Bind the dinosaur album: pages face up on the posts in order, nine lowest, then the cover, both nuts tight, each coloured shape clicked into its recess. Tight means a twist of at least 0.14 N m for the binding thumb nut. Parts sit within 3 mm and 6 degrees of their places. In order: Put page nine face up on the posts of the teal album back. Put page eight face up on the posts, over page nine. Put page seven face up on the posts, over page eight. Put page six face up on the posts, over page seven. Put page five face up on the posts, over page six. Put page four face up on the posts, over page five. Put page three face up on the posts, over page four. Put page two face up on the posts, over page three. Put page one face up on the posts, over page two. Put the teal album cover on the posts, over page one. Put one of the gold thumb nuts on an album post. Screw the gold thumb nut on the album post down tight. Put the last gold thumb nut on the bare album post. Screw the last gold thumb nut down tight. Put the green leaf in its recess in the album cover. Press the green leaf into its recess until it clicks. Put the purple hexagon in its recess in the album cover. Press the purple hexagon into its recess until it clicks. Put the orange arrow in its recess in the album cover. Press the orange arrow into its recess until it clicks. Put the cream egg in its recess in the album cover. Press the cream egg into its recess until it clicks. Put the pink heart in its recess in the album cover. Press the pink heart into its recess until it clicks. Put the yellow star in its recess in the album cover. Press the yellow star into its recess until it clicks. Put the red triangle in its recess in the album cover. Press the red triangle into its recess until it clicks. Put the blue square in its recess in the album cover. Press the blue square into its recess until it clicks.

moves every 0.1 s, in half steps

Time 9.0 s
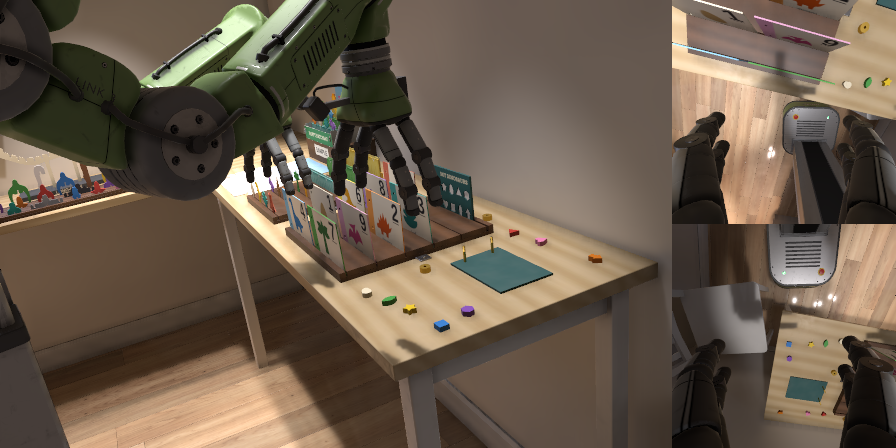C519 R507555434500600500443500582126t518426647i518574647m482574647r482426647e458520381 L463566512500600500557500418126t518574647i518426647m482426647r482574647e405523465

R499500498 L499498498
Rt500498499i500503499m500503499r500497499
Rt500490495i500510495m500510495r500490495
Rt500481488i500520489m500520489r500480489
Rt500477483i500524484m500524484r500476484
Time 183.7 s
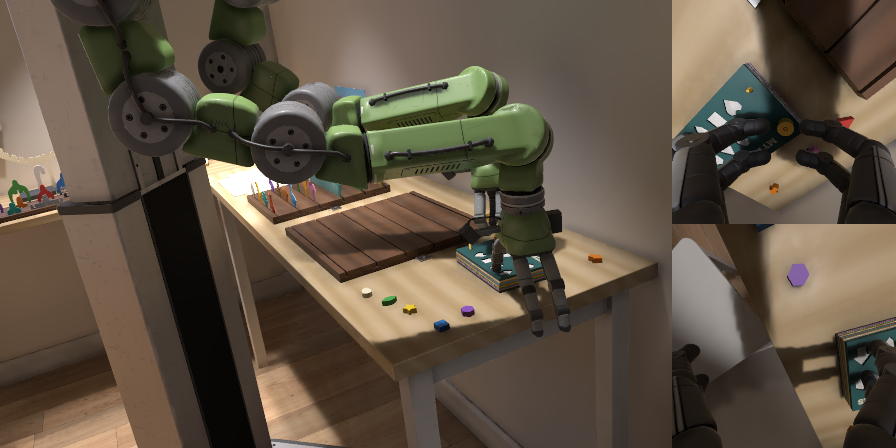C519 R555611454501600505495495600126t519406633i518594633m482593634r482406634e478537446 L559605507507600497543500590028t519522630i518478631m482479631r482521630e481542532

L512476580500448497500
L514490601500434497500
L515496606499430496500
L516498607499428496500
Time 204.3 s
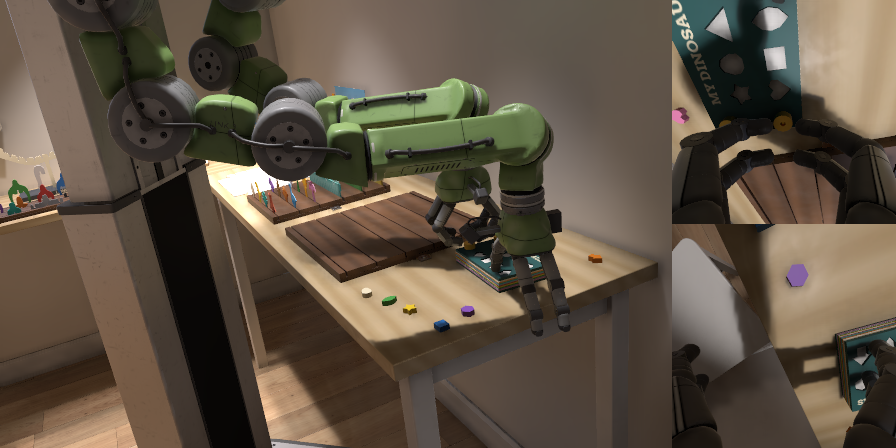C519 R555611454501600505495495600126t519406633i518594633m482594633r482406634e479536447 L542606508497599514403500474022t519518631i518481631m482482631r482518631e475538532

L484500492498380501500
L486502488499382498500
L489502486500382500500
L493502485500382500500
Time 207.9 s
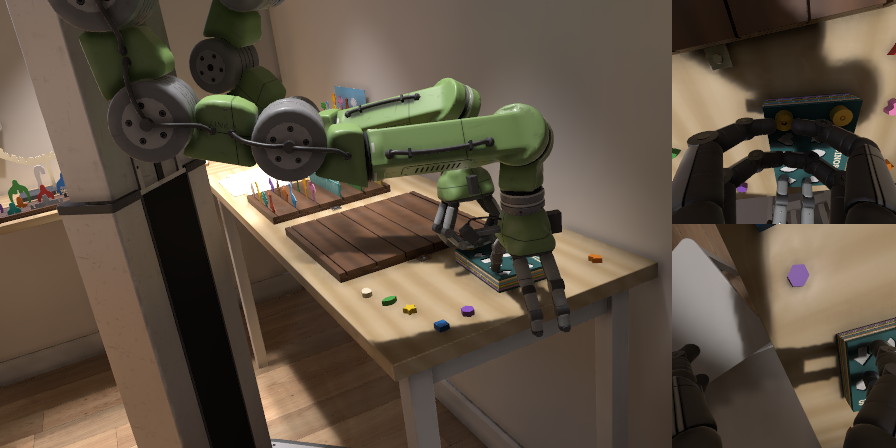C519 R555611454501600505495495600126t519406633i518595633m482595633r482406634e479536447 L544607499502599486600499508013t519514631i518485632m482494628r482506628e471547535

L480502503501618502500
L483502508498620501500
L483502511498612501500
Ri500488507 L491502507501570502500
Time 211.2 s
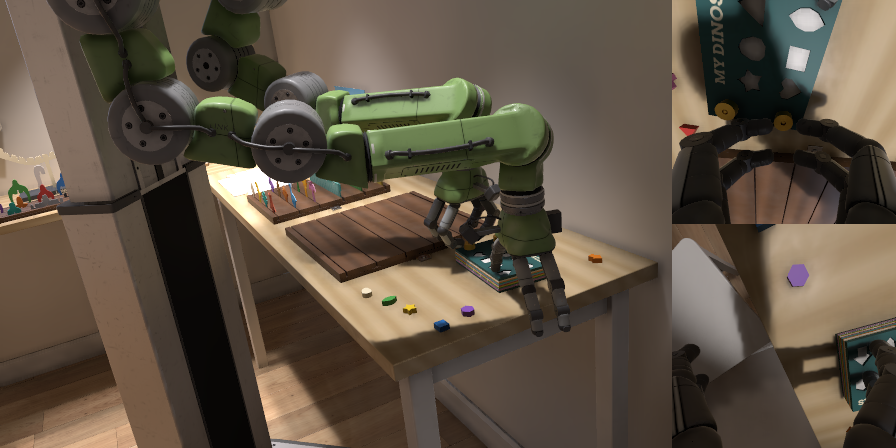C519 R555611454501600505495495600126t519406633i518595633m482595633r482406634e479537447 L541606507493599511417500444022t519519631i518481630m482482630r482518630e476536532

L488500489500380500500e509494498
Ri500488508m500491506 L489504486500382500500e506500501
L493502485500382500500e501500502
L496504485498388501500
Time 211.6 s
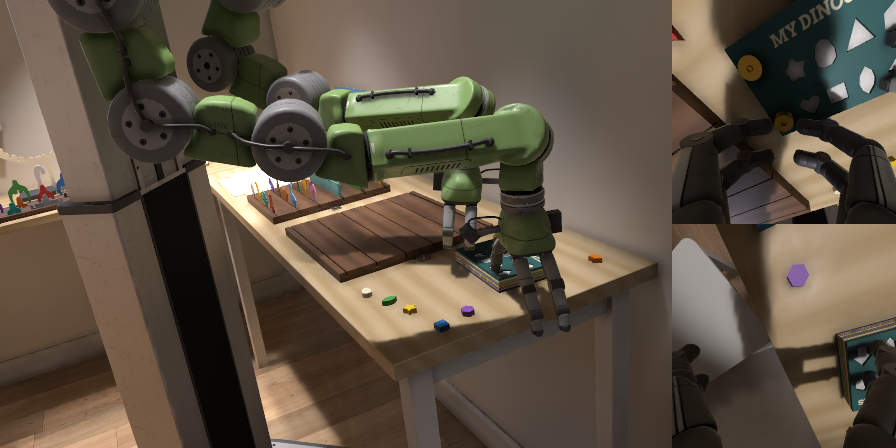C519 R555611454501600505495495600126t519406633i518595633m482595633r482406634e479536447 L539607504486599501489500401022t519519631i518481630m482482630r482518630e477535532

L498502488500430500500
L499500496500474500500
Ri500487507m500491505
L498500501
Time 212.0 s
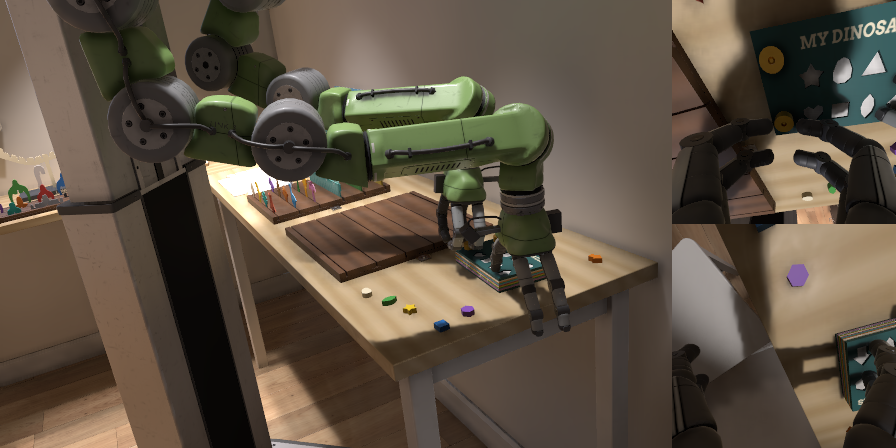C519 R555611454501600505495495600126t519406633i518594634m482594634r482406634e479536447 L539607503486599498511500401022t519519631i518481630m482482630r482518630e477534533

Lt500496499i500503500m500503500r500498500
L498500501500502500500t500494499i500505500m500505500r500495500
L497502500501504502500t500494500
L497502500501504502500i500505500m500505500r500495500
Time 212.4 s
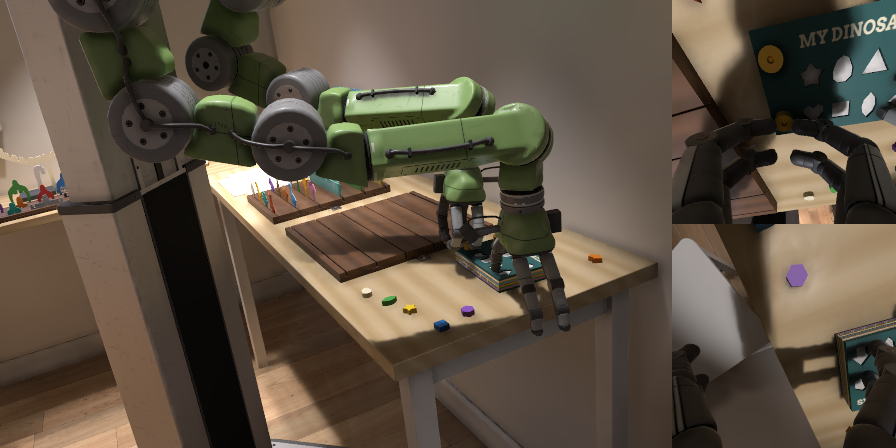C519 R555611454501600505495495600126t519406633i518594634m482594634r482406634e479536447 L539607503486599499509500400014t519514630i518485631m482486630r482514630e477534533

L497502502500510500500t499502500i500501500m500501500r500498500
Ri500489507 L498502507500536500500t499499498i500505497m500504498r500497498
L499502511500564500500i500506497r500497498
L503502513500592500500t500496499m500504498r500496498
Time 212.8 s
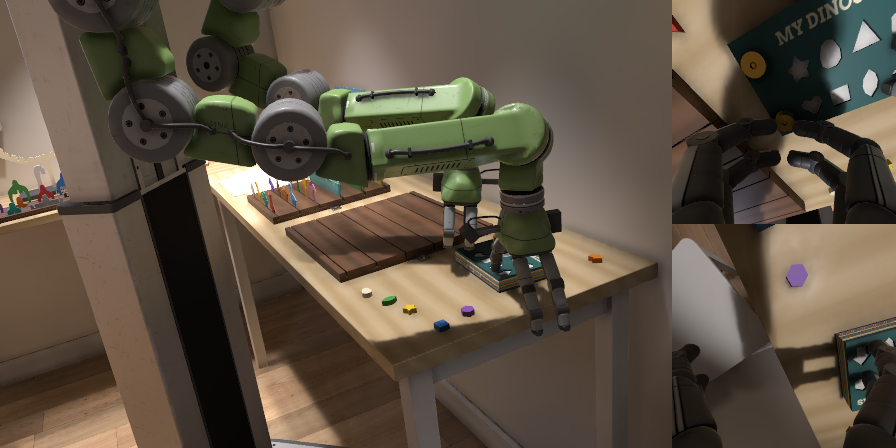C519 R555611454501600505495495600126t519406633i518594634m482594634r482406634e479536447 L539608505487599503475500403014t518515630i518485630m482490629r482511629e477535532

L506500513500610500500i500506498m500503499
L510500513500616500500t500496499i500507497m500503499r500497499
L512502511500618500500t500496498i500509496m500503499r500497499
Rm500493505 L513502507500618500500i500510495m500503498
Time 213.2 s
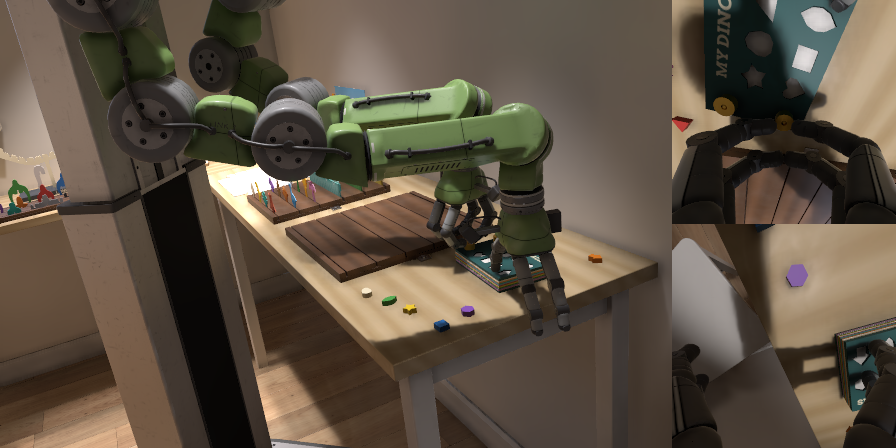C519 R555611454501600505495495600126t519406633i518594634m482594634r482406634e479536447 L541607508494599512410500456014t518514630i518485631m482493628r482508628e476539532

L515502503500618500500t500495497i500511495m500503498r500497498
L516502500500620500500
L515502496500620500500t500494497i500512494m500504498r500496498
L514502492502620499500i499513493r500496498
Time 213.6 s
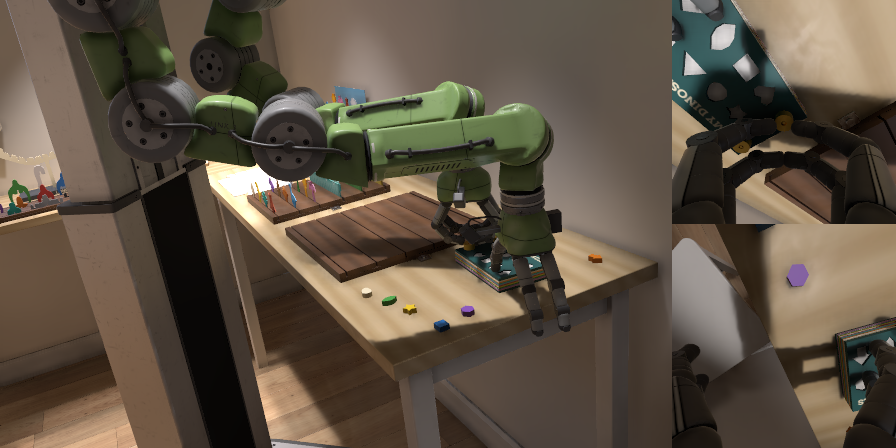C519 R555611454501600505495495600126t519406633i518594633m482595633r482406634e479536447 L545607508505599512409500541013t518514630i518485631m482494627r482507627e473543534

Rm500492505 L511502488502618499500t501493496i499514492m500505497r500495497
L509502485500618500500
L506502482500620500500
L503502482500620500500
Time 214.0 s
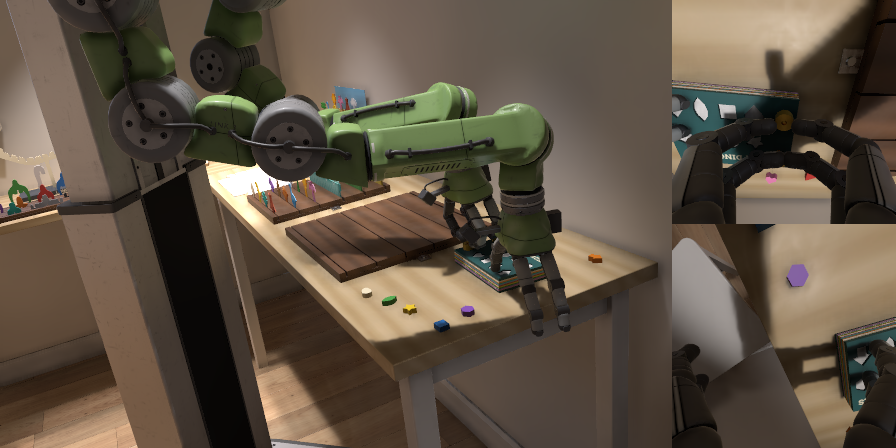C519 R555611454501600505495495600126t519406633i518594633m482595633r482406634e479536447 L548607505513599504474500596014t519514630i518485631m482494627r482507627e470546535

L498502481500620500500
Rm500491505 L493502482500618500500
L490502485500618500500
L487502487500618500500
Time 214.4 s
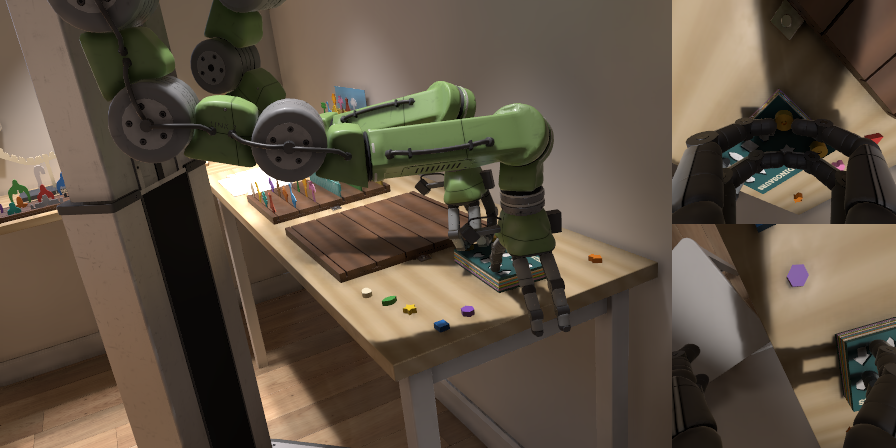C519 R555611454501600505495495600126t519406633i518595633m482594633r482406634e479536447 L547607501512599492557500582014t519514630i518485631m482494627r482507627e469548536

L484502490500620500500
L482502494500620500500
L482502497501620502500
L481502502501618502500
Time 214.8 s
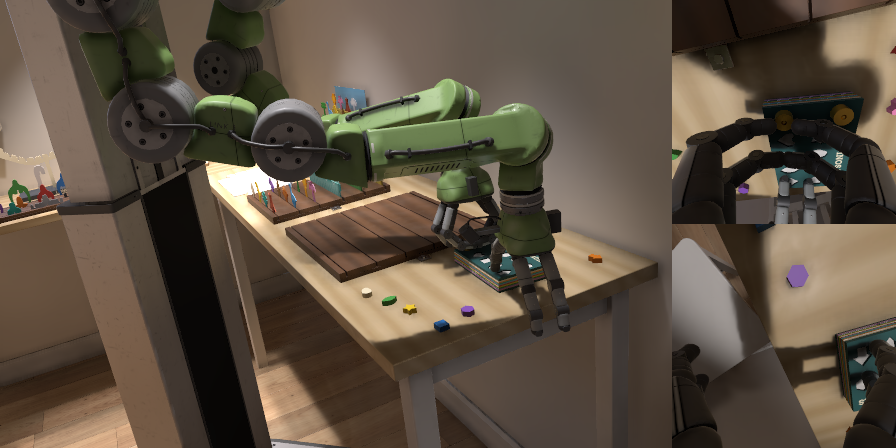C519 R555611454501600505495495600126t519406633i518595633m482594633r482406634e479536447 L544607498501599487600500508014t519514630i518485631m482494627r482507627e471550535

L481502505498618501500
L482502509498618501500
L484502512501612502500
L492502509501570502500
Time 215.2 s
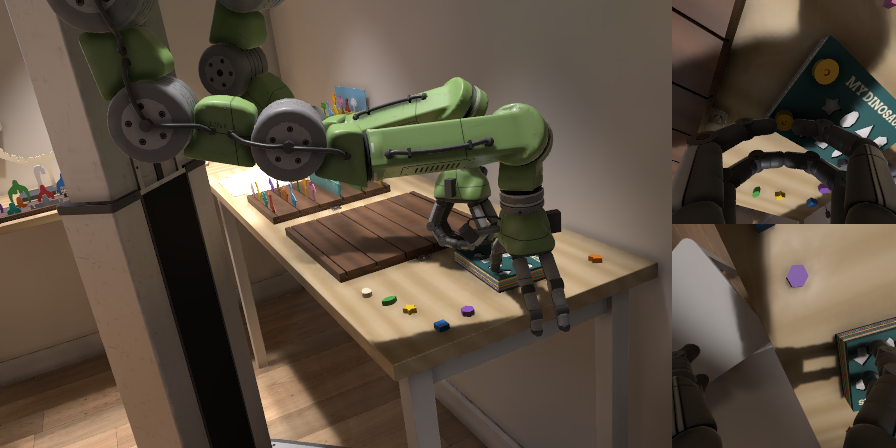C519 R555611454501600505495495600126t519406633i518595633m482594633r482406634e479536447 L540608500491599490574500433014t519514630i518485631m482494627r482507627e474551534

L498502507500526500500
Le503516498
Le504516499
hold
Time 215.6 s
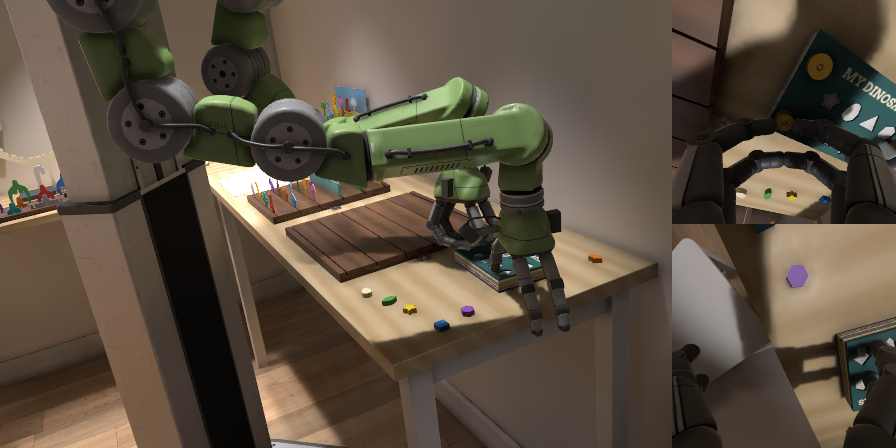C519 R555611454501600505495495600126t519406633i518595633m482594633r482406634e479536447 L540608500491599490570500429014t519515630i518485631m482494627r482507627e474552534

Ri500488508
Lt500494497i499511494m500504498r500496498
Lt500498499i500504498m500501499r500499499
L501502502501496502500t500501500i500499500m500499500r500501500
L501502502501494502500t500502500
Ri500487507 L503502500500488500500t500502500i500497500m500498500r500502500
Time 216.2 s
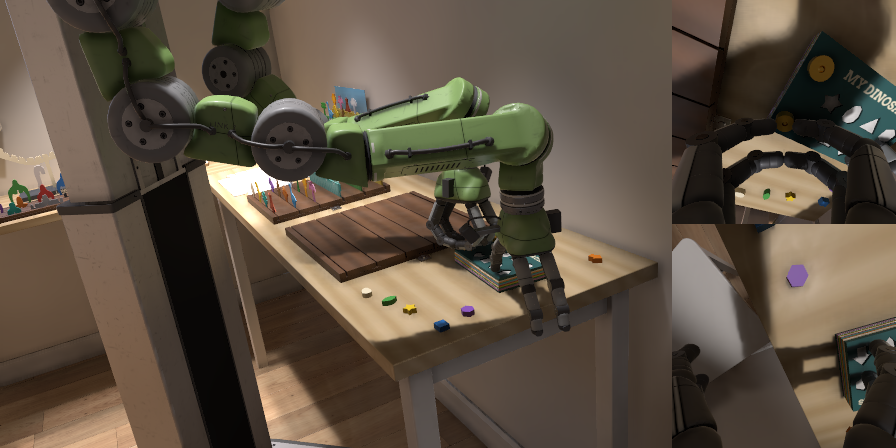C519 R555611454501600505495495600126t519406633i518595634m482594633r482406634e479536447 L540608500490599490572500431015t519516630i518485631m482493627r482508627e474552534

L506500498500464500500t500503500i500496500m500497500r500503500
L506496495500436500500t500504500i500495500m500496500r500504500
Rm500492505 L511494494500408500500t500502500i500498500m500492501r500507501
L513496494500390500500m500492502r500507502
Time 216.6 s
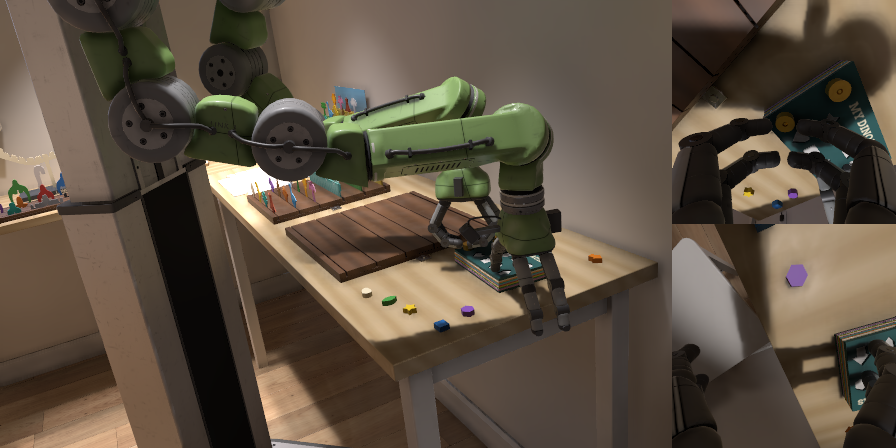C519 R555611454501600505495495600126t519406633i518594634m482594634r482406634e479536447 L542607499497599487597500477023t519519630i518480631m482488628r482513628e473552534

L516498498500382500500i500501500m500493503r500506503
L517500502499382498500e484500505
L515500506499382498500r500502502e487502506
L513500507500382500500m500499501
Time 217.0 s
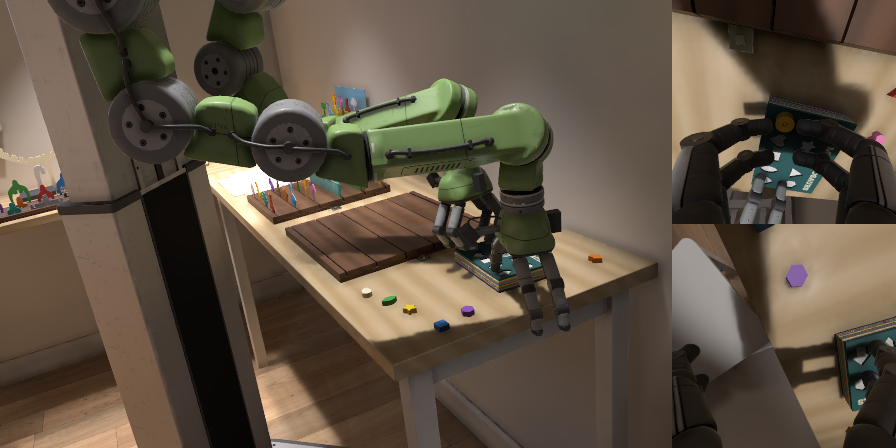C519 R555611454501600505495495600126t519406633i518594634m482594634r482406634e479536447 L546607500508599489580500560022t519519630i518481631m482482630r482517630e470551535

Ri500489507 L512498511500380500500
L508498514500380500500r500501500
L504500517500382500500
L504500517500382500500
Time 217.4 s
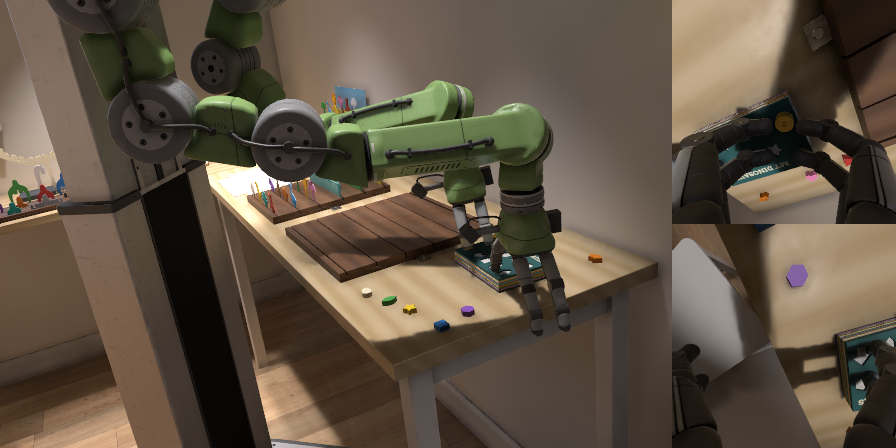C519 R555611454501600505495495600126t519406633i518594633m482594633r482406634e479536447 L548607504514599499504500600022t519519630i518481631m482482631r482518631e469549536

L498500517500382500500
L494500515500380500500
L490500513500382500500
L487500513500382500500
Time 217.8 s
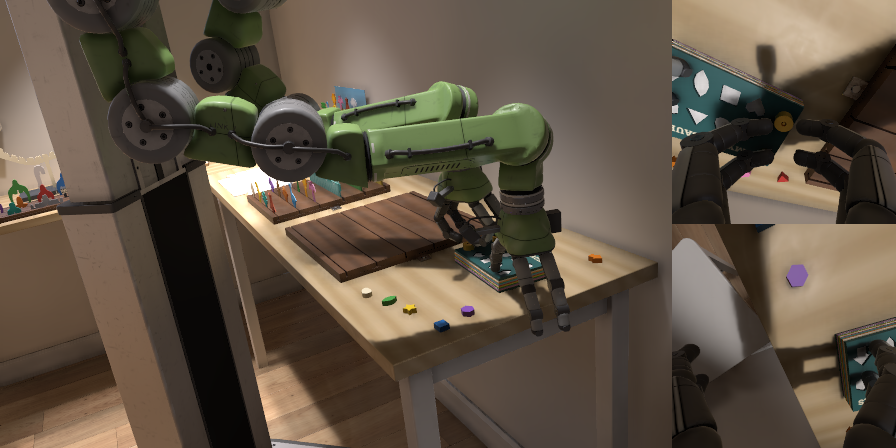C519 R555611454501600505495495600126t519406633i518594633m482594633r482406634e479536447 L546607507509599510426500567022t519519630i518481631m482482631r482518631e471546535

L485500510500382500500e515488493
L484500505500382500500
L483498501500380500500
L483498498500380500500
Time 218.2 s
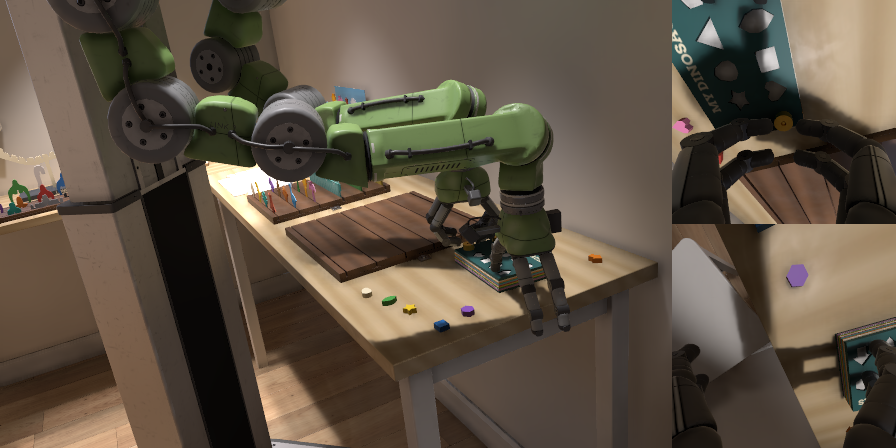C519 R555611454501600505495495600126t519406633i518594633m482594633r482406634e479536447 L542607508498599514401500485022t519519630i518481631m482482631r482519631e474542533

L483500495500382500500
L484500492500380500500
L486500488500380500500
L489502486500382500500
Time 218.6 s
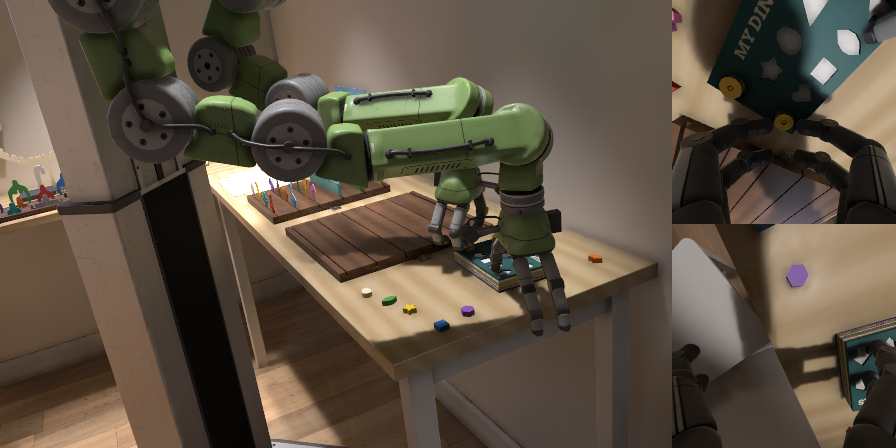C519 R555611454501600505495495600126t519406633i518594633m482594633r482406634e479536447 L539607506488599507449500414022t519519630i518481631m482482631r482519631e476537532

Rm500492506 L493504485500382500500e504486502
L498504484500388500500e501494502
L498502488500430500500
Rm500491506
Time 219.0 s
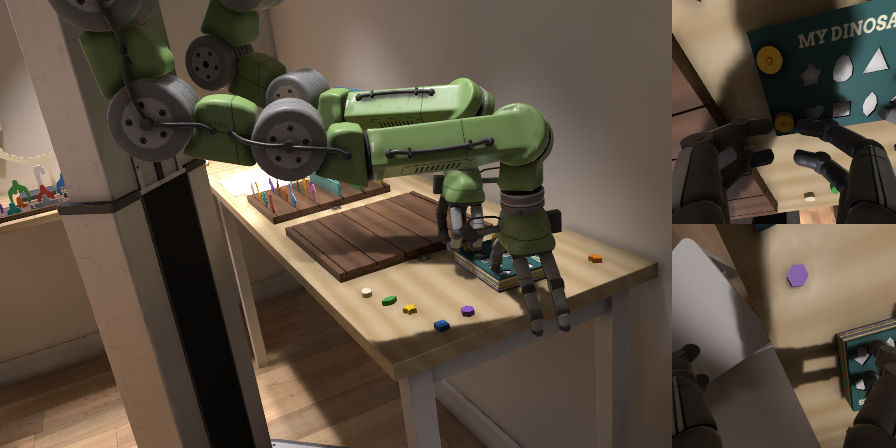C519 R555611454501600505495495600126t519406633i518595633m482595633r482406634e479536447 L538608503486599499510500401022t519519630i518481631m482482631r482519631e477535533

hold
hold
Rm500490506 L498500501498502501500t499495501i500505500m500505500r500495500
L498500501498504501500
Ri500487508 L498500501500504500500i500505500m500505500r500495500
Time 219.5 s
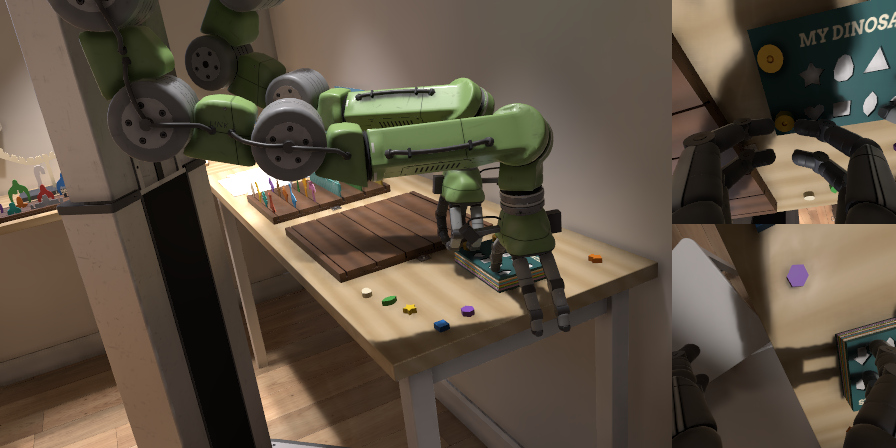C519 R555611454501600505495495600126t519406633i518595633m482595634r482406634e479536447 L538608503486599498509500400016t518516631i518484631m482485631r482516631e477535533

L498500501500510500500t500501500i500505500m500505500r500495500
L499500506500534500500t500499498i500504498m500503498r500497498
Rm500490505 L500500510500564500500t500497497i500505496m500504497r500496497
L504500512500592500500t500495498i500506497m500504498r500496498
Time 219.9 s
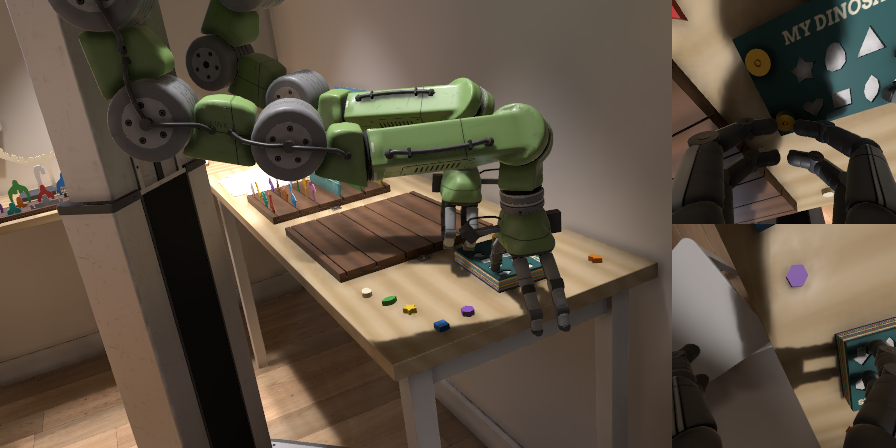C519 R555611454501600505495495600126t519406633i518594634m482594634r482406634e479536447 L538608505486599502484500401014t518516630i518486631m482489629r482511629e477535533

L506500513500610500500m500503499
Ri500488507 L510500513499618498500i500507497
L513500510499618498500i500508496m500502499r500498499
L515500506500618500500t500496498i500509495
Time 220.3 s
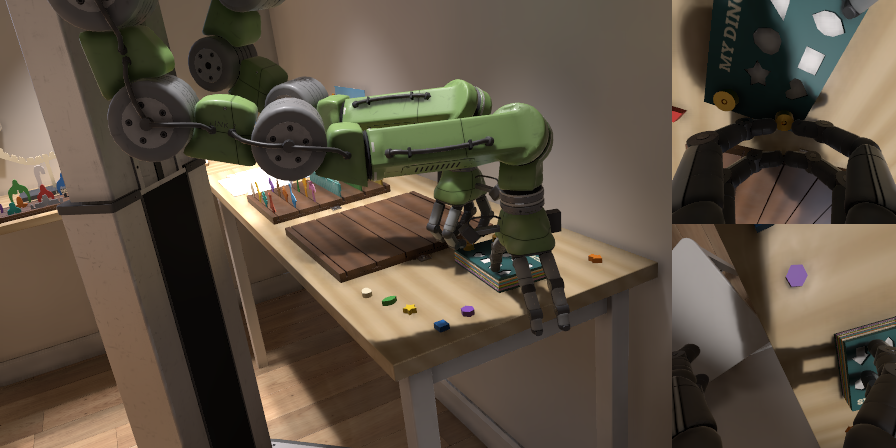C519 R555611455501600505495495600126t519406633i518594634m482593634r482406634e479536447 L540608508493599511416500446014t518515630i518485631m482492628r482508628e475539533

Re499504508 L515500503502618499500i500510495m500502499r500498499e488528504
Rm500492505 L517500499500620500500t500495498i500511494m500503499r500497499
L516500495500620500500i500512493m500503498r500497498
Ri500489507 L515500490500618500500
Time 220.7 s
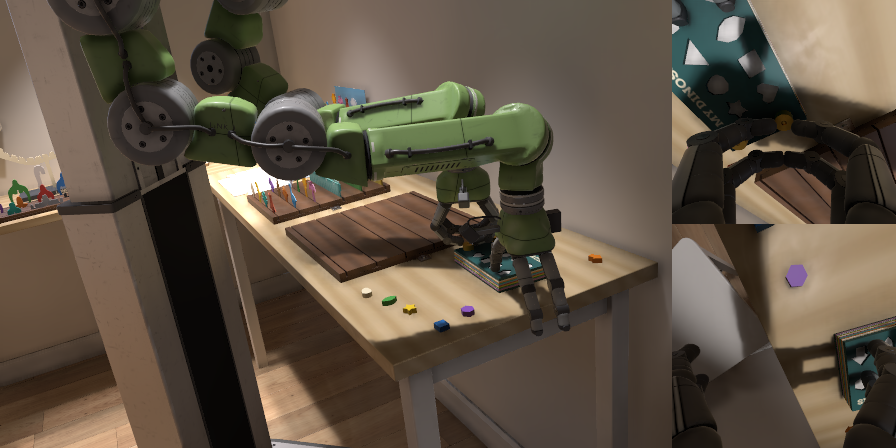C519 R555611454501600506495495600126t519406633i518594634m482594634r482406634e479536447 L545608508504599513405500530014t518514630i518485631m482494628r482507628e473544534

Ri500489507m500493505 L513500487499620498500t500492496i500516491m500506497r500494497
L509500485499620498500
Ri500489507m500492505 L506500482499620498500t500491496i500517491m500507497r500493497
Ri500489507 L503500482500620500500
